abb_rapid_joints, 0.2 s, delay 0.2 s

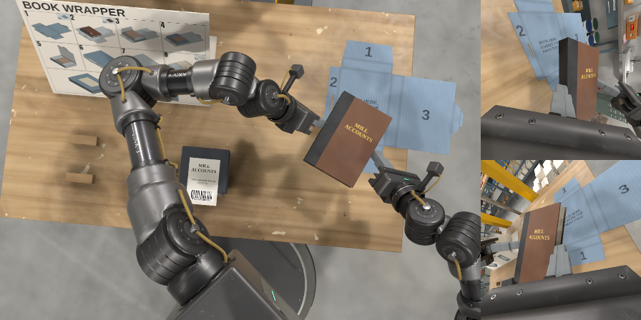R joints 56 11 -58 104 -67 -36 -55, 509 97 149, 30 67 -68, 54 -70 -47, 0. L joints 32 59 -28 130 -66 -15 -36, 467 249 149, 43 -57 -70, -1 -78 62, 0. Torso joints 805. Base. Camera 211 240 1270, 5 6 -100, 73 -69 0
T_ROB_R: MoveAbsJ [56.3,11.0,-58.3,104.5,-66.9,-35.6,-55.3], vmax, fine, tool0;
T_ROB_R: g_MoveTo 0.0;
T_ROB_L: MoveAbsJ [31.8,58.8,-28.0,129.8,-66.0,-14.8,-35.6], vmax, fine, tool0;
T_ROB_L: g_MoveTo 0.0;
Set_torso [804.8];
Set_base [0.0,0.0,0.0];

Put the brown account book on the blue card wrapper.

T_ROB_R: MoveAbsJ [56.2,10.9,-58.3,104.8,-66.6,-35.5,-55.3], vmax, fine, tool0;
T_ROB_R: g_MoveTo 0.1;
T_ROB_L: MoveAbsJ [31.7,58.7,-27.9,130.1,-65.6,-14.7,-35.6], vmax, fine, tool0;
Set_base [11.4,0.1,1.4];
